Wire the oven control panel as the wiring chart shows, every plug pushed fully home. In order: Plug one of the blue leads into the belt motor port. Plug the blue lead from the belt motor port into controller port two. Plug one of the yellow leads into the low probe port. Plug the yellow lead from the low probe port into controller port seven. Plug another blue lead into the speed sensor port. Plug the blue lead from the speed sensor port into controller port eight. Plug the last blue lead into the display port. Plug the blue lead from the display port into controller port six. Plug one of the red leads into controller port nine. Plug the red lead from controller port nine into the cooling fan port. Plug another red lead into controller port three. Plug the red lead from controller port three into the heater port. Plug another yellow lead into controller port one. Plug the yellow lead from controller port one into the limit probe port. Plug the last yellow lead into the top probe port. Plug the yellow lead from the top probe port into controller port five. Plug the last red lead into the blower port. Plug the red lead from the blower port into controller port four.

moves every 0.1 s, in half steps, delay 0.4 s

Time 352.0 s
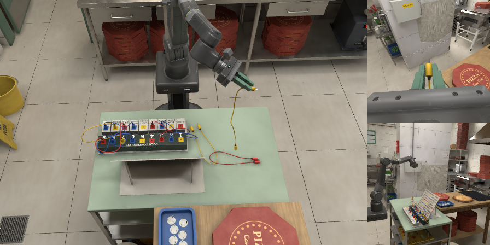C554 R562739461582538457454500411014e493714578

hold
hold
hold
hold
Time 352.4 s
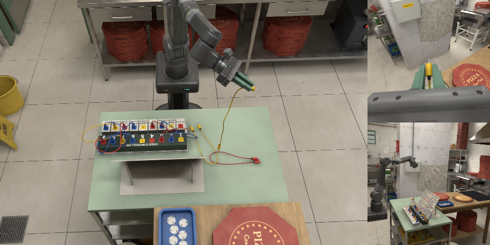C554 R562739461582538457454500411014e493714578

hold
hold
hold
hold
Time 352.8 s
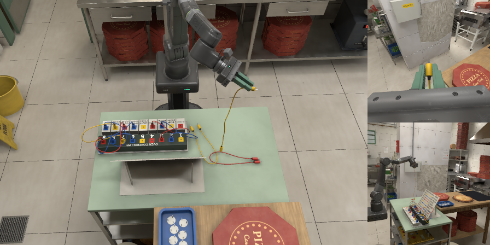C554 R562739461582538457454500411014e493714578

hold
hold
hold
hold
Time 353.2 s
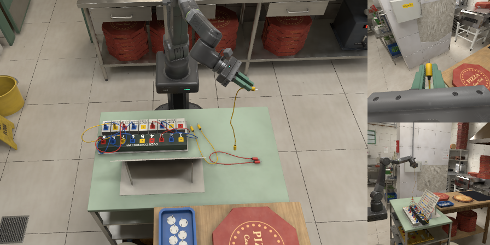C554 R562739461582538457454500411014e493714578

hold
hold
hold
hold
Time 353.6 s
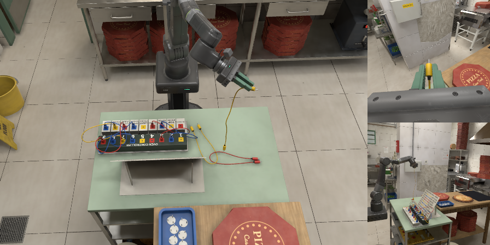C554 R562739461582538457454500411014e493714578

hold
hold
hold
hold
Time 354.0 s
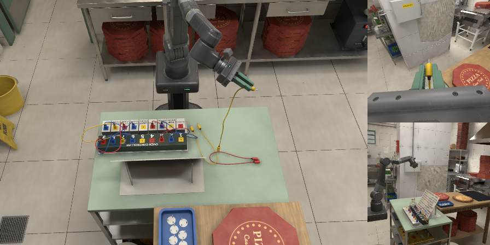C554 R562739461582538457454500411014e493714578

hold
hold
R511498524
R522500543
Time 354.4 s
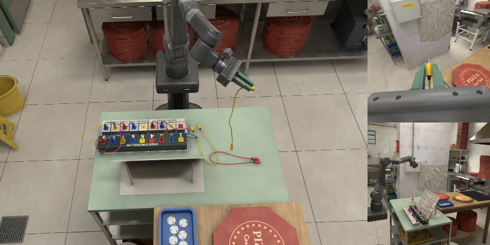C554 R562739461582538457454500411014e493714578

R527500551505498504500
R525504548511494507500
R528506546514492508500
R531508551510490510500
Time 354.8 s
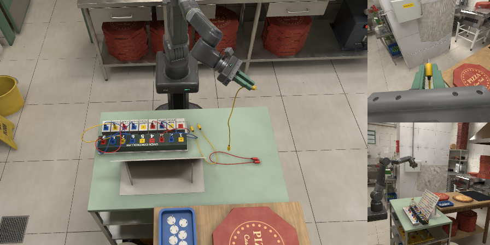C554 R563739463582538457454500411014e493714579

R540510567496480514500
R548510581480468518500
R551510591468458520500
R551512595459452521500
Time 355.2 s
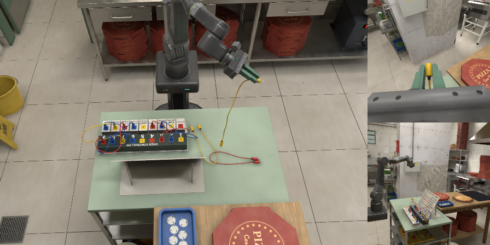C554 R571740475581546465458504409014e493712585

R544514590454450517500
R533518583453448515500
R514532570455448514500
R500552557457450513500
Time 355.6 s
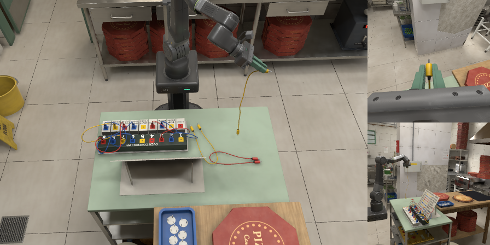C554 R581743491582552476482484403014e493712589

R486582545456452516500
R477606536456454520500
R469612527455458521500
R461606517453464518500
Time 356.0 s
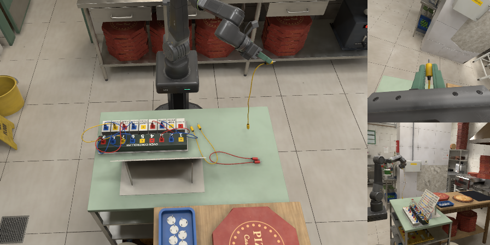C554 R587749507582556489521452415014e492711595

R446594503452466516500
R431584488450466517500
R416578478450468517500
R406574473451468514500
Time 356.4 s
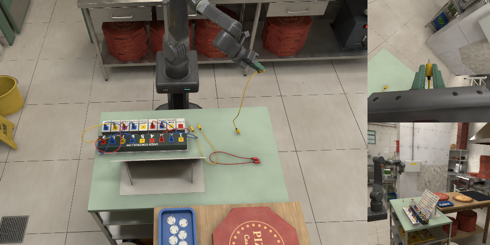C554 R582771514577564495552433447014e491711596

R397568469452470516500
R392566467451470519500
R389562466451472519500
R387562467454472519500
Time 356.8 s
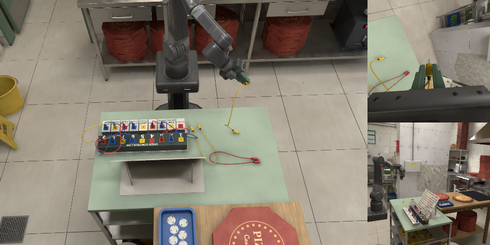C554 R567789511571570488568428488014e490711596

R385560466455474521500
R386558466454476524500
R386558466456476525500
R386560466460478527500
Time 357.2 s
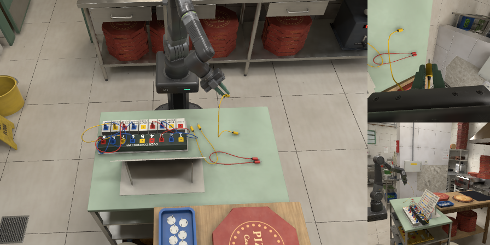C554 R544803504566572478575440528014e488711595

R389566466463478528500
R396570467466478529500
R407578470472480527500
R422582475480484525500
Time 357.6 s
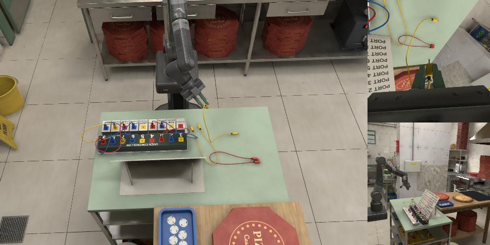C554 R519816497559573466575467557014e486711590

R442586482491490517500
R459584489499498510500
R473578492503502505500
R485570497505502502500
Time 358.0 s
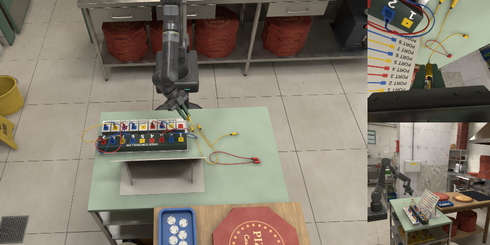C554 R498832491550576457568496573014e482714576

R493560499505502502500
R497550502
R499528503
hold
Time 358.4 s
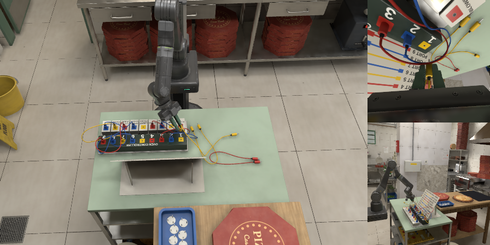C554 R489850488546578458567501574014e478721559

hold
hold
hold
hold
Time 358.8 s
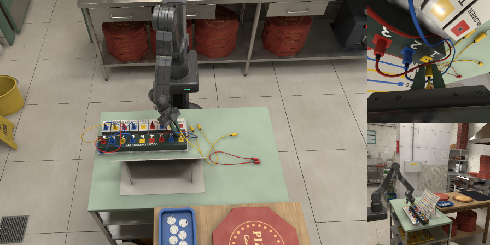C554 R489859488545579459567500574014e475726549

R502500503
R504500502
hold
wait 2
R502498499
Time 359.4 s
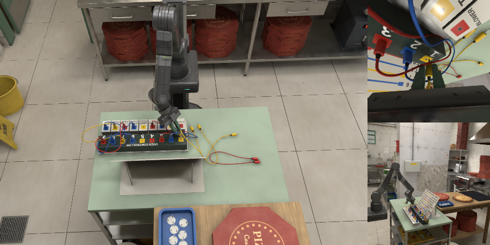C554 R489859488545580459567500574014e475726549

R502498496
R505500493
R504502491
R504502491
R505502493
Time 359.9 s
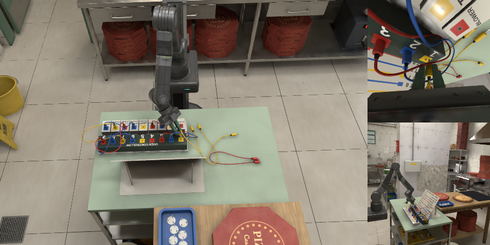C554 R489859488545579459567500574014e476726549

R506504494
R504506495
R502506499
R501506502
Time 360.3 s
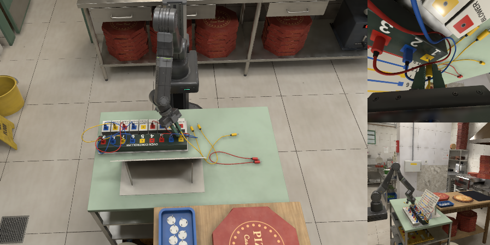C554 R490859486545580459568500574014e476727548

R499508503
R499510503
R499516503
R499520503
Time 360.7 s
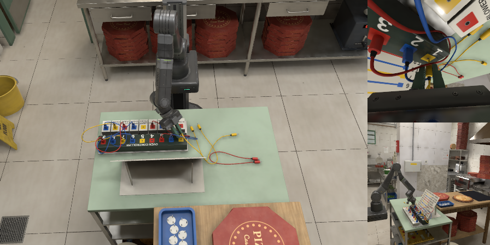C554 R491860485545580459567500574014e476728546

R500500500500500500500
R500500500502500503500
hold
hold
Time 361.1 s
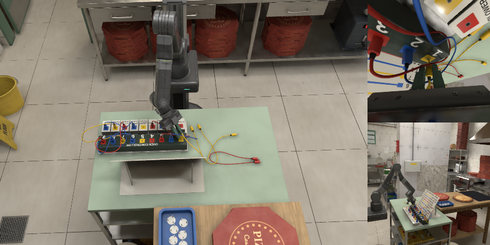C554 R491861485546578458567500574014e476728545

hold
hold
hold
R500496504
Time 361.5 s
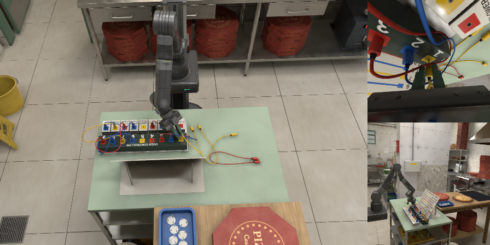C554 R491861484545579459567500574014e476728546

R500492504
R501492502
R503496501498500497500
R503500501495500496500
R501504502
R501506502
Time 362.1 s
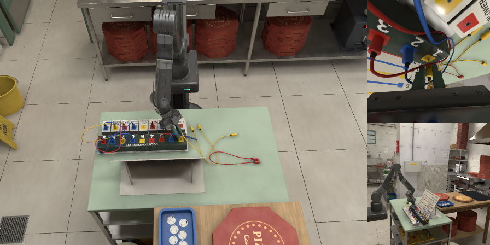C554 R491860485545579459567500574014e476728546

R501510502
R501512502
R501516502
R501522502
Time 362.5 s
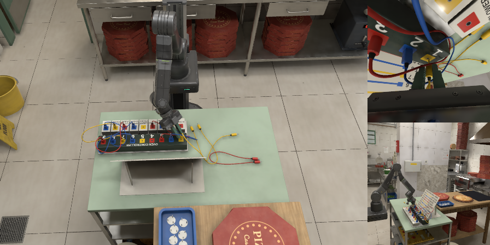C554 R491861485547577457567500574014e475728546

R500500500500500500500
R500498500504500502500
hold
hold
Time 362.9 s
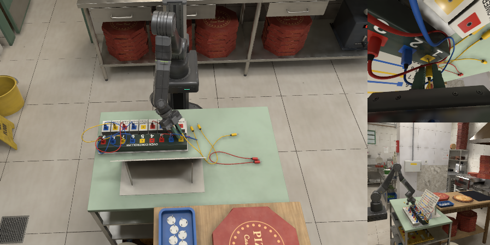C554 R491861485548576456567501574014e474729545

R499498503
hold
hold
R499496503
